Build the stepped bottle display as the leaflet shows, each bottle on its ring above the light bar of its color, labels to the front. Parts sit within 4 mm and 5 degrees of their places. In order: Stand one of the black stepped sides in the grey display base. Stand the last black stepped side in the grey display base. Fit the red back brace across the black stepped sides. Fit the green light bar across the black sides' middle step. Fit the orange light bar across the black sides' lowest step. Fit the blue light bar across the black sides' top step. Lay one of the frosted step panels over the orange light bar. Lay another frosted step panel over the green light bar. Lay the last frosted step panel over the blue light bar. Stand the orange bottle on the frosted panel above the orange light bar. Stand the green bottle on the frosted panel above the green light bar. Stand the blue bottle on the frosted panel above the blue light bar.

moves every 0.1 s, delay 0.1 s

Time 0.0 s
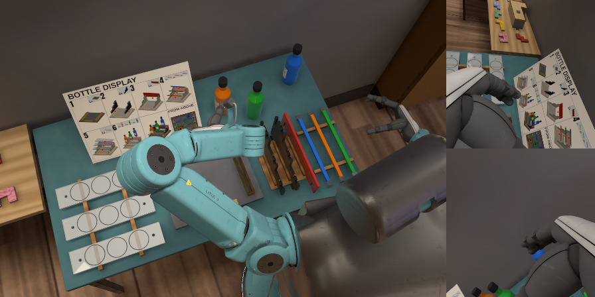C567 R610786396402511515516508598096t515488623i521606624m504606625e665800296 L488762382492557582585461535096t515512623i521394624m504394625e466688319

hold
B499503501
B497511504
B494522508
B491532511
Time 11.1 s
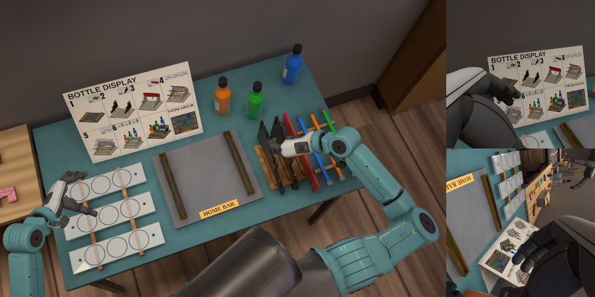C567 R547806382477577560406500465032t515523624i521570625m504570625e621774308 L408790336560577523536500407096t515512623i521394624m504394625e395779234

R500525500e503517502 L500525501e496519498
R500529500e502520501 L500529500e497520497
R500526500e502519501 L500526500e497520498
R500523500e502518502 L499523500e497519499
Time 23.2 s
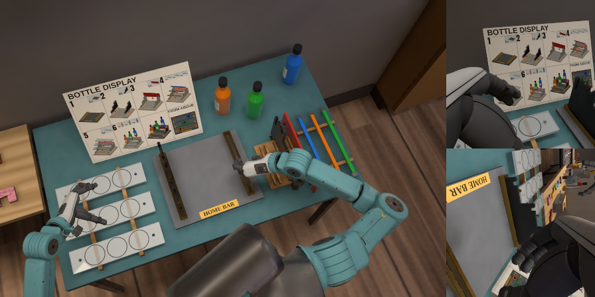C567 R527834378480577561407504464032t515524625i521570625m504571625e620793322 L408816336560577523536500407096t515512623i521394624m504394625e389801232

R545504509500501502500e525463487
R543505508
R542505507500501501500
R540504507499501501500
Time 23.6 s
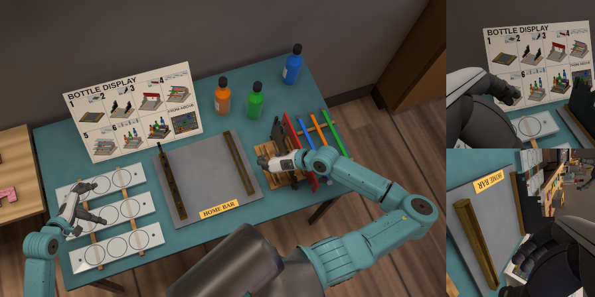C567 R543836381479576561406502465032t515524625i521570625m504571625e628781318 L408816336560577523536500407096t515512623i521394624m504394625e389801232

R537504507499501501500
R529504506500501501500
R520503503
R511501501
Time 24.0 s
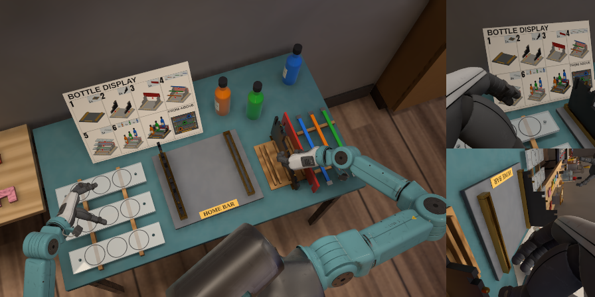C567 R560837385478576561406500466032t515524625i521570625m504571625e632772314 L408816336560577523536500407096t515512623i521394624m504394625e389801232

hold
R500501500
hold
hold
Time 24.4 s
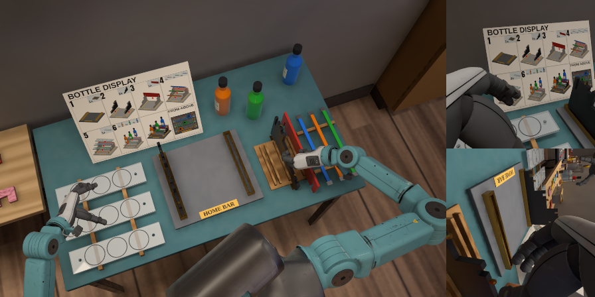C567 R561838385479576561406500466032t515524625i521570625m504571625e632772313 L408816336560577523536500407096t515512623i521394624m504394625e389801232

R500501500
R499505504
R497511509
R496518515
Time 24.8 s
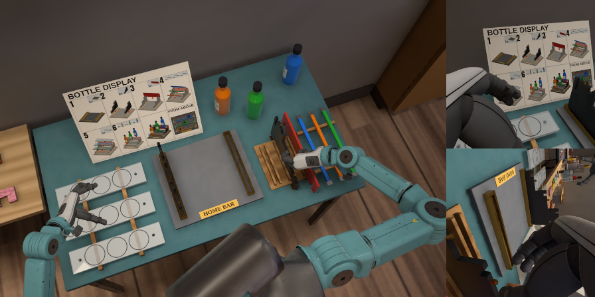C567 R561839386479576561406500466032t515524625i521570625m504571625e631774315 L408816336560577523536500407096t515512623i521394624m504394625e389801232

R494522518500501500500
R493524519
R493524519
R494520516
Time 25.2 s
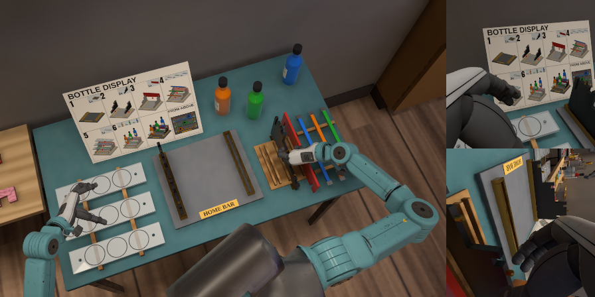C567 R559847392479576561406500467032t515524625i521570625m504571625e627786317 L408816336560577523536500407096t515512623i521394624m504394625e389801232

R496515511
R498508506
hold
hold
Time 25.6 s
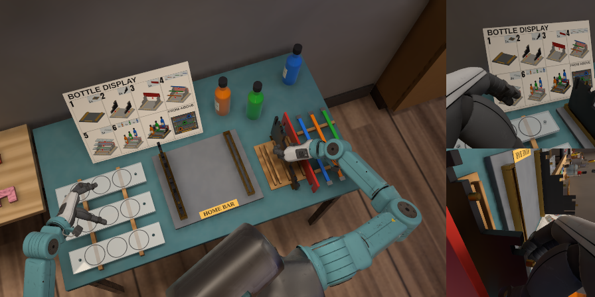C567 R557854398479576561406500467032t515524625i521570625m504571625e621794319 L408816336560577523536500407096t515512623i521394624m504394625e389801232

hold
hold
hold
R501500500
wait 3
Rt500508500i501496500m499495501
Rt501516497i501490498m500491497
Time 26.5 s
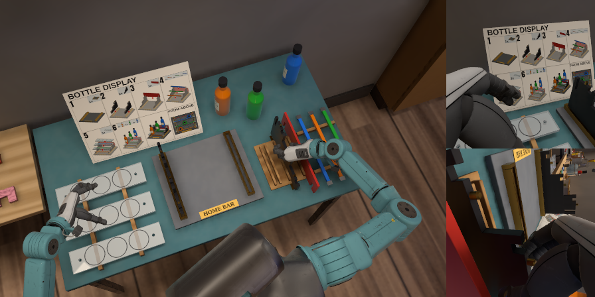C567 R557854398479576561406500467032t515524625i521570625m504571625e621794319 L408816336560577523536500407096t515512623i521394624m504394625e389801232

Rt502516497m500491497
Rt502516495i500491497m500491496
Rt502513496i499491497m500491496
Rt502514496i499491497m500491496
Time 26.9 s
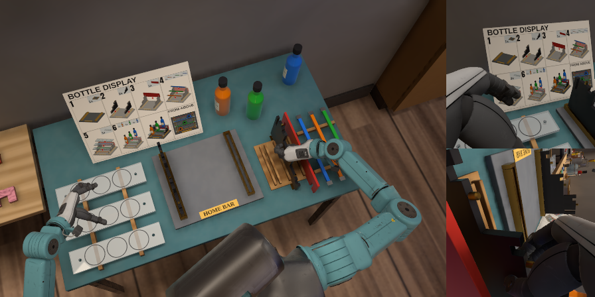C567 R557854398479576561406501467006t517539622i522561623m504561622e621794319 L408816336560577523536500407096t515512623i521394624m504394625e389801232

Rt501514495i499491497m501492496
Rt501516493
hold
hold
R500492500i500491496
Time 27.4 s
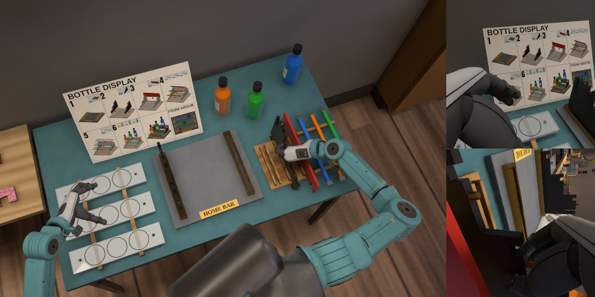C567 R557854398479576561406501467005t517540622i522560623m505559622e621794319 L408816336560577523536500407096t515512623i521394624m504394625e389801232

R500484500
R497474500
R492468499
R478468498500499499500
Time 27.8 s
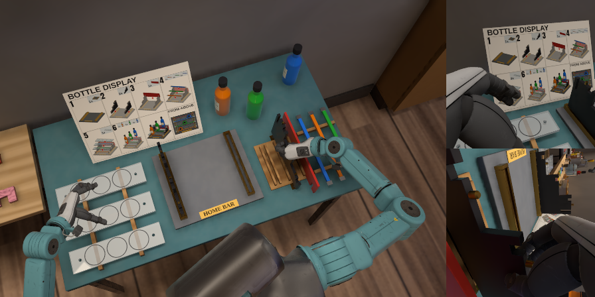C567 R557848398479577561406501467005t518540622i523560623m505559622e623791320 L408816336560577523536500407096t515512623i521394624m504394625e389801232

R464474498
R454483497501498499500
R450490496501498499500
R449496496501498498500
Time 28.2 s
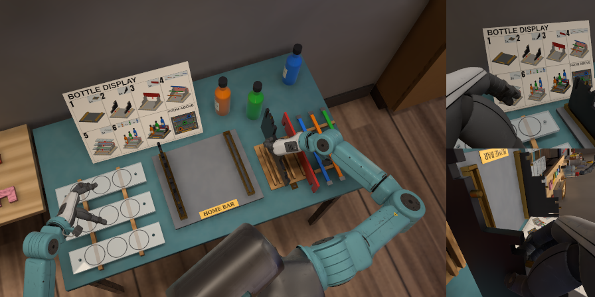C567 R541837396480576561406503465005t518540622i523560623m505559622e618791326 L408816336560577523536500407096t515512623i521394624m504394625e389801232

R449500496
R454504496500498499500
R461508497
R476512498
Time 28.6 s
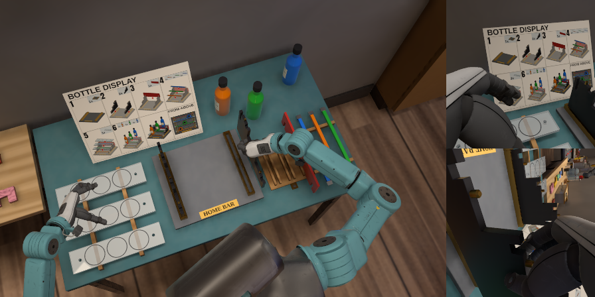C567 R520838395480577561407505463005t518540622i523560623m505559622e605800333 L408816336560577523536500407096t515512623i521394624m504394625e389800232

R489514498
R497509499
hold
hold
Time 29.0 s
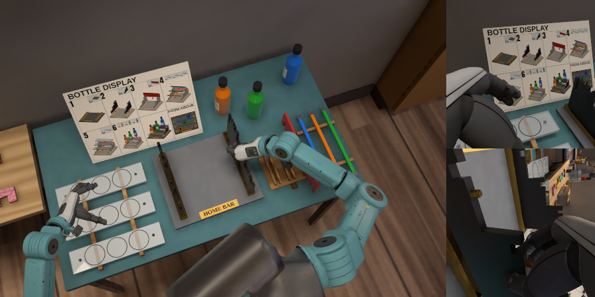C567 R516843394480577561407505463005t518540622i523560623m505559622e603803333 L408816336560577523536500407096t515512623i521394624m504394625e389801232

hold
R500499499501500499500
R499500499503500499500
R497500499504500500500
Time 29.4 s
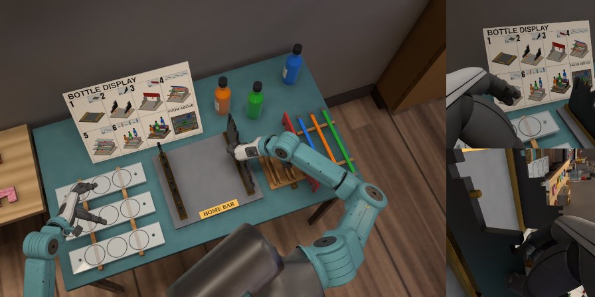C567 R516843394480576561407506463005t518540622i523560623m505559622e603803333 L408816336560577523536500407096t515512623i521394624m504394625e389801232

R497499498504500501500
R498500498
R499503499501500500500
R500505500
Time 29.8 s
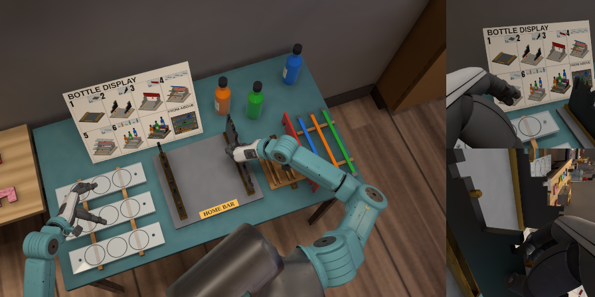C567 R515843394480573565407507463005t518540622i523560623m505559622e603804332 L408816336560577523536500407096t515512623i521394624m504394625e389801232

R500506500
R500505500
R500505499
R500505499
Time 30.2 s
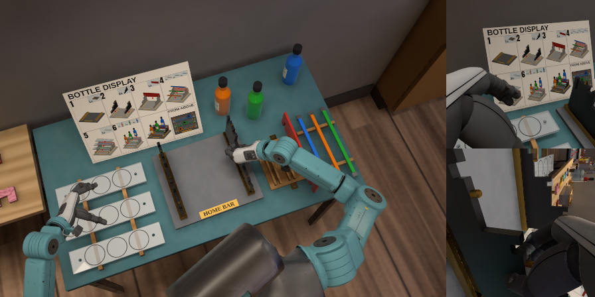C567 R514845394480573565407507463005t518540622i523560623m505559622e603804331 L408816336560577523536500407096t515512623i521394624m504394625e389801232

R501505499
R501504498499500499500
R501503498
R500503500498500499500
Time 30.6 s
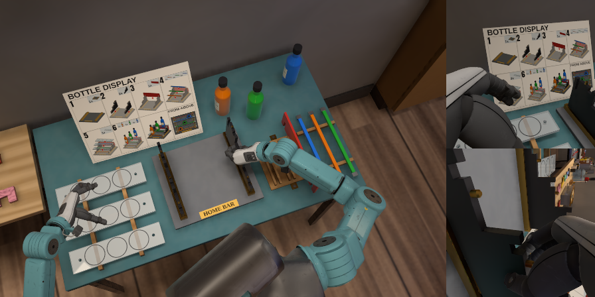C567 R515848393480574565407508463005t518540622i523560623m505559622e602805331 L408816336560577523536500407096t515512623i521394624m504394625e389801232

R500504502497500499500
R499505502
R499505501498500500500
R499505500
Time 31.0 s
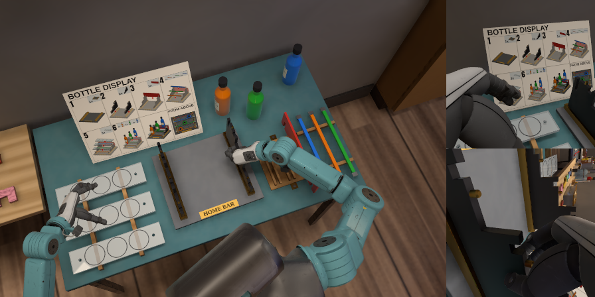C567 R515850394481576563407508463005t518540622i523560623m505559622e601805332 L408816336560577523536500407096t515512623i521394624m504394625e389801232

R500505501
R500505500
R500503500
hold
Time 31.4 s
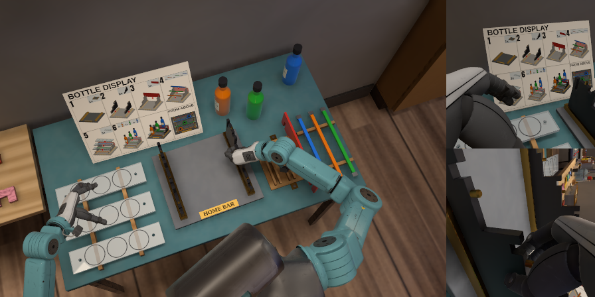C567 R514852394481576562407507463004t518540622i523560623m505559622e600806332 L408816336560577523536500407096t515512623i521394624m504394625e389801232

hold
R500502500t500510496i499494498m500495498
Rt500502499i500499499m500499499e501497503
Rt500499500i500501500m500501500e504489508
Rt500499500i500502500m500502500e506483512
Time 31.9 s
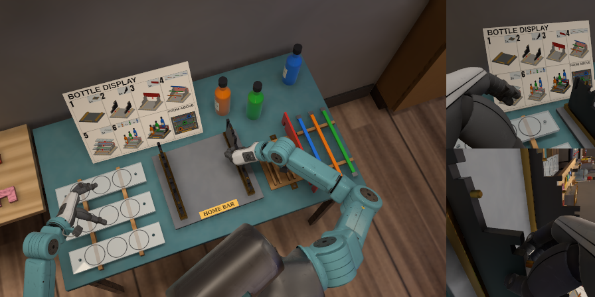C567 R514852394481576562407507463006t517539622i523560622m505559622e600805332 L408816336560577523536500407096t515512623i521394624m504394625e389801232

Rt500499500i500502500m500502500e506480513
Rt500498500i500503500m500503500e505480513
Rt500490501i500507502m500506502e504480513
Rt499488501i499508502m500507502e503480512
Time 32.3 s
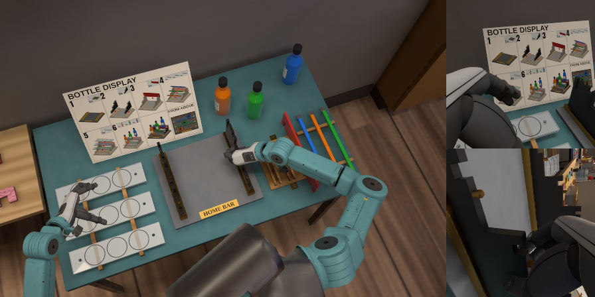C567 R514853394481576562407507463011t517537622i523563623m505562622e603798337 L408816336560577523536500407096t515512623i521394624m504394625e389801232

Rt499489502m500506503e501480512
Rt498493501i499503501e500481511
Ri499500501e500484509
R501500500m500501500
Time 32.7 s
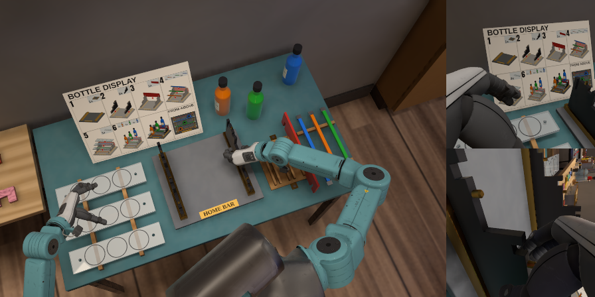C567 R514852394481576562407507463031t516524624i522571625m505569625e603788343 L408816336560577523536500407096t515512623i521394624m504394625e389800232

R501498499
R502491495
R503483492
R505475487
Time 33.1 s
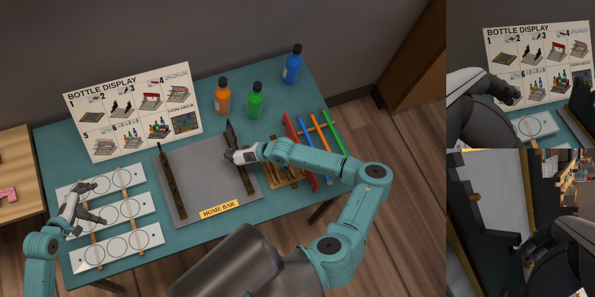C567 R515850393481576562407507463031t515524624i521570625m505570625e604787343 L408816336560577523536500407096t515512623i521394624m504394625e389801232

R507471485499503502500
R514474487497511509500
R519480492495519516500
R521489496494524520500
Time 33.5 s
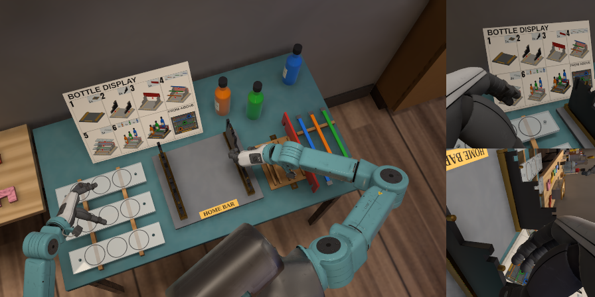C567 R521838387481577561403495477031t515524624i521570625m505570625e615782336 L408816336560577523536500407096t515512623i521394624m504394625e389801232

R520496499494526521500e520511470
R520499501494526521500e515517468
R519498501494525521500e511523465
R520499501494526521500e507530460
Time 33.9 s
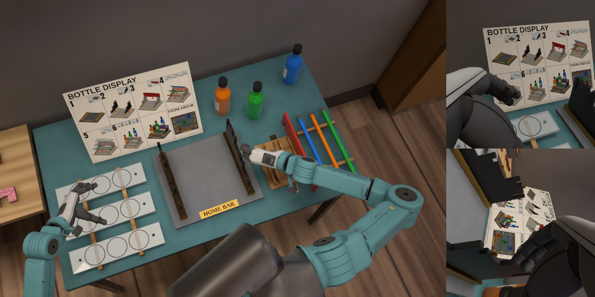C567 R529837387481577561408465515031t515524624i521570625m505570625e622788322 L408815336560577523536500407096t515512623i521394624m504394625e389800232

R522500502493528522500
R524501502493529523500
R525502502494529523500
R525503501494530523500
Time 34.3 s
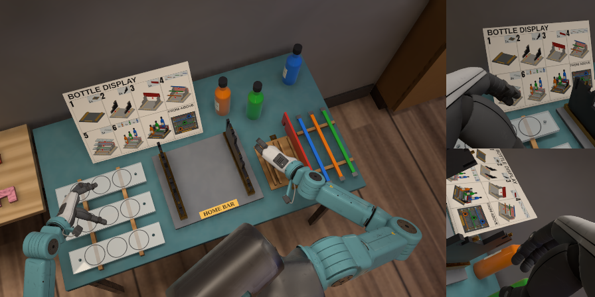C567 R537837388480577561432444548031t515524624i521570625m505570625e622800308 L408816336560577523536500407096t515512623i521394624m504394625e389801232

R524503501493530523500
R523503501493529523500
R523504502493529523500
R522504501493529523500e448529468
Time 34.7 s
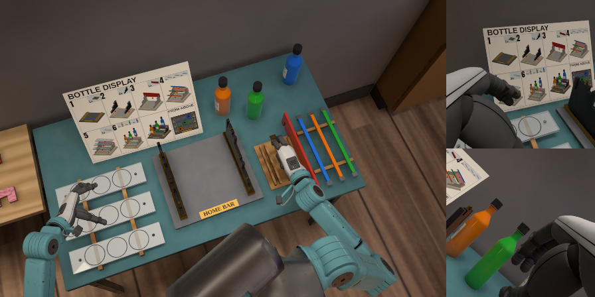C567 R548838389480577561480436574031t515524624i521570625m505570625e609818285 L408816336560577523536500407096t515512623i521394624m504394625e389801232

R522504501493529523500e447524476
R522504501493529523500e453518486
R522506501493529523500e466511496
R521506502493528522500e480507505
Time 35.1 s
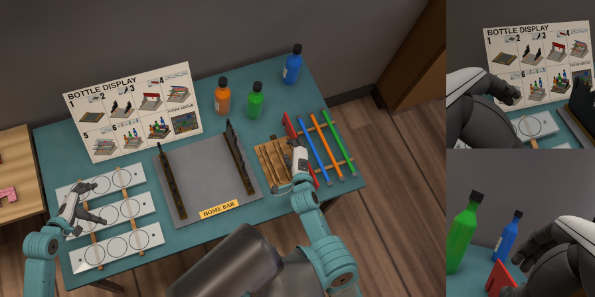C567 R558840389479577561534448578031t515524624i521570625m505570625e588828274 L408816336560577523536500407096t515512623i521394624m504394625e389801232

R521506502493527521500e489504511
R520506502493526520500e496503515
R519506501494525519500e502501518
R518506501494523518500e503501518
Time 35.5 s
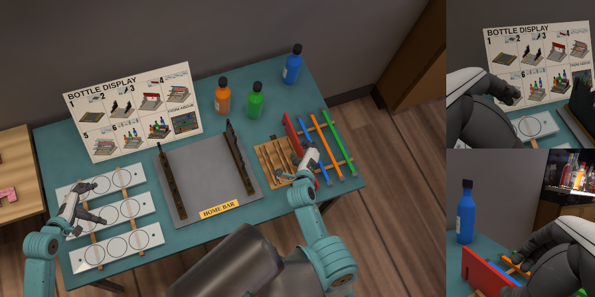C567 R566842390479577561575473560031t515524624i521570625m505570625e583830278 L408816336560577523536500407096t515512623i521394624m504394625e389800232

R517506501494521517500e498502517
R514505501495517514500e499501515
R510503501497513510500e499501512
R506501500498508506500e498501507
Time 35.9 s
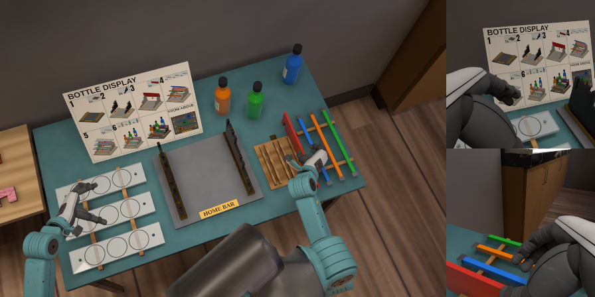C567 R574845390479577561593497536031t515524624i521570625m505570625e583831286 L408816336560577523536500407096t515512623i521394624m504394625e389801232

R502501500
hold
hold
R497506503t500501500
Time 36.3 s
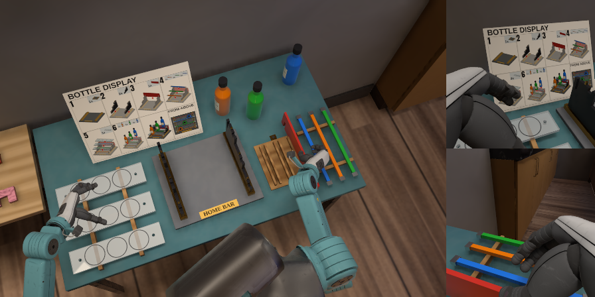C567 R574845390479577561594500533031t515524624i521570625m505570625e582831286 L408816336560577523536500407096t515512623i521394624m504394625e389801232

R494513507t500503500i500498500
R493520511t500507499i500495499m500499500
R493524512t500501500i500499500m499500501
R495523511t500498500i500501500e502499508
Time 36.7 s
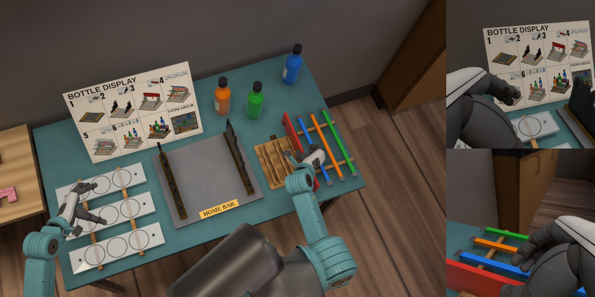C567 R572851393479577561594500533025t515528624i521567625m505570625e580832287 L408816336560577523536500407096t515512623i521394624m504394625e389801232

R497518509e506498507
R499510505e503499504
hold
hold
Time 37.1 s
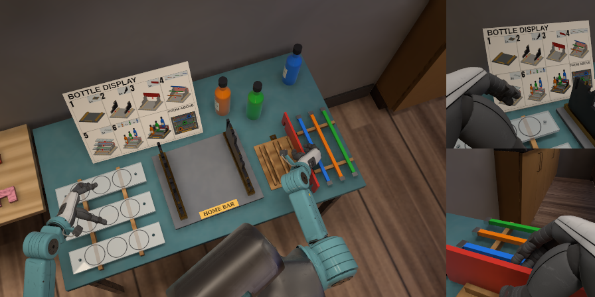C567 R570857397479577561594499533030t515525624i521569625m504570626e580832290 L408816336560577523536500407096t515512623i521394624m504394625e389801232

hold
Rt501507501i500496501m500495500
Rt500508500i501492498m500492497
Rt501513498i501492498m500492497
Rt502515496i500492498m501492497
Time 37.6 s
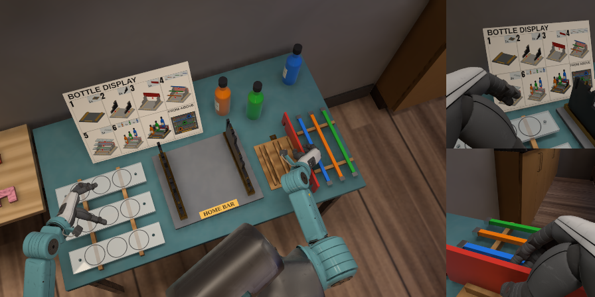C567 R571857397479577561594499533018t516530624i522563625m504564624e580832290 L408816336560577523536500407096t515512623i521394624m504394625e389801232

Rt502514496i499492497m501492496
Rt502512496i499492497m501492496
Rt502512496i499492497m500493496
Rt501514495m500493496
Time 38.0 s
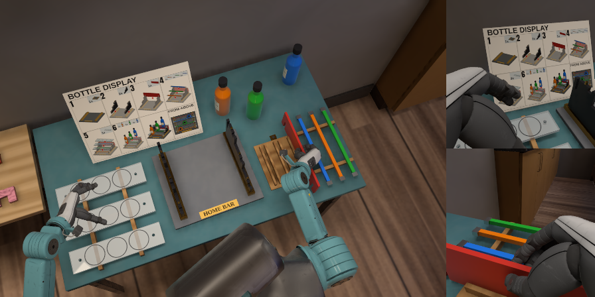C567 R571857397479577561594499533004t517540622i522558623m505558621e580832290 L408816336560577523536500407096t515512623i521394624m504394625e389801232

Rm500493496
hold
hold
R500493500
R500484500
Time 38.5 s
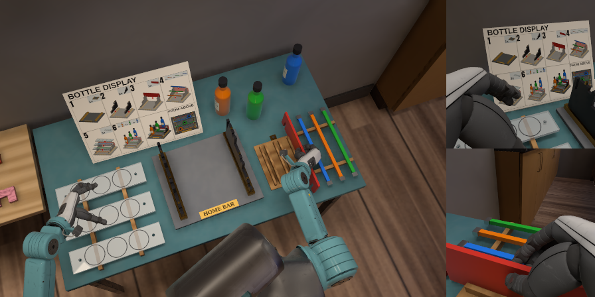C567 R570857396479577561594499533003t516540622i521558623m504558621e581832290 L408816336560577523536500407096t515512623i521394624m504394625e389801232

R499472500500499501500
R496464500500497501500
R489459501500494500500e506497513
R482457502500490500500e507496517
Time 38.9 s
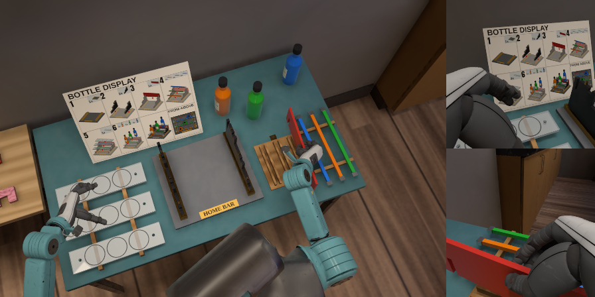C567 R569845396477577560593500536003t517540623i521559623m504557620e582831294 L408816336560577523536500407096t515512623i521394624m504394625e389800232

R476456503501487500500e506496520
R473456503501485500500e505495524
R471456502501484500500
R471456503500483501500
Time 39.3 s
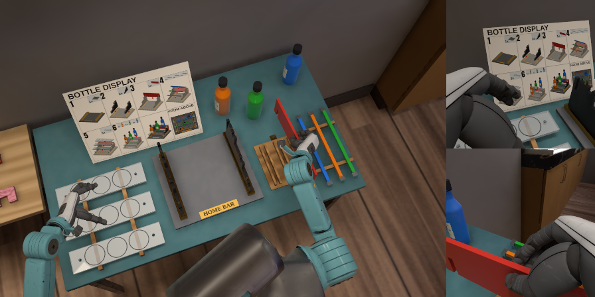C567 R560829397467576556586500551003t517540623i521559623m504557620e583829301 L408816336560577523536500407096t515512623i521394624m504394625e389801232

R469460503500482501500
R468464503501482500500
R467470503501482500500
R467476504501482501500e497490526
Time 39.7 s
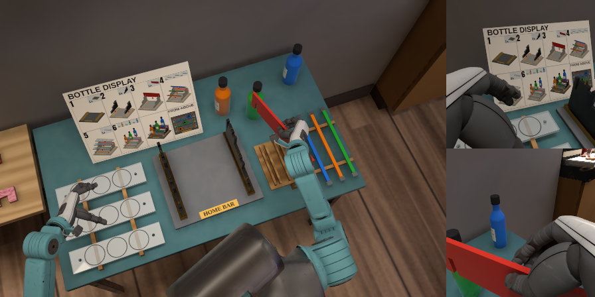C567 R544810398452576545568499573003t517540623i521559623m504557620e581825317 L408816336560577523536500407096t515512623i521394624m504394625e389801232

R466483504500481501500e497491521
R466488504500481501500e495492517
R466493504501482501500
R466497504501482500500
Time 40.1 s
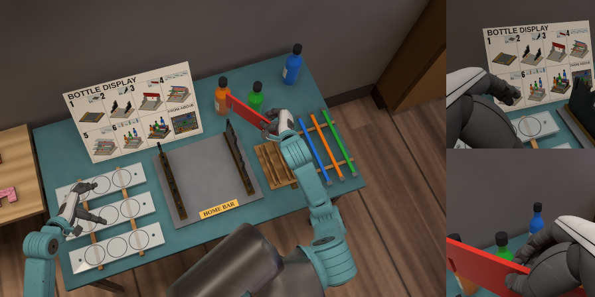C567 R529804399441575530546500589003t517540623i521559623m504557620e579821324 L408816336560577523536500407096t515512623i521394624m504394625e389800232

R466499504501482500500
R466500504501482501500
R466501504501482501500
R466502503501481501500
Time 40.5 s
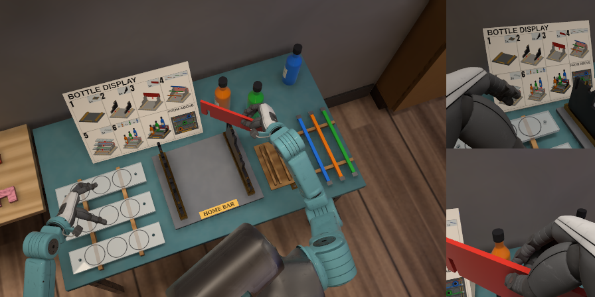C567 R516804400436575517524498597003t517540623i521559623m504557620e576820328 L408816336560577523536500407096t515512623i521394624m504394625e389801232

R466504504500481501500
R466506504500482500500
R465507504501482500500
R465509504501482501500
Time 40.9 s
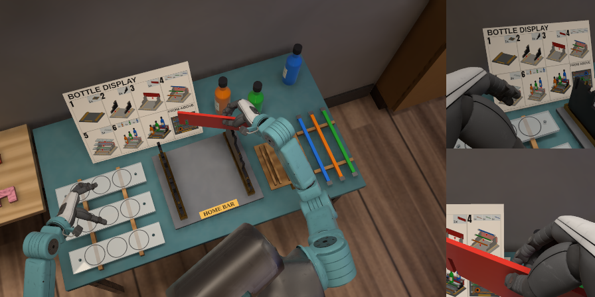C567 R501805401433575499496498600003t517540623i521559623m504557620e572817333 L408816336560577523536500407096t515512623i521394624m504394625e389801232

R465510504501482501500
R466511504501482500500
R468511504501484500500
R473512503500486501500
